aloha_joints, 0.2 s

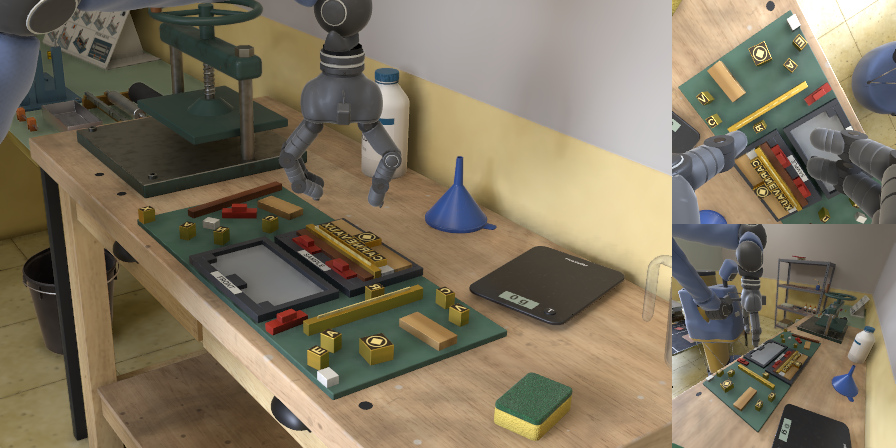R joints 8 144 -15 101 -75 52 -18, 471 -714 1089, 0 0 -100, -42 91 0, 62, tips 0 -51 176, 15 34 162, -15 34 162. Torso joints 399. Base. Camera -680 -1281 1626, 81 41 -42, 45 -89 1
[0.146, 2.517, -0.263, 1.760, -1.306, 0.903, -0.321, 0.41, 0.000, -0.051, 0.176, 0.015, 0.034, 0.162, -0.015, 0.034, 0.162, 0.399, 0.000, 0.000, 0.000]

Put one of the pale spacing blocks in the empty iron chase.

[0.140, 2.503, -0.287, 1.759, -1.277, 0.877, -0.404, 0.32, 0.000, -0.039, 0.163, 0.015, 0.031, 0.160, -0.015, 0.031, 0.160, 0.399, 0.000, 0.000, 0.000]
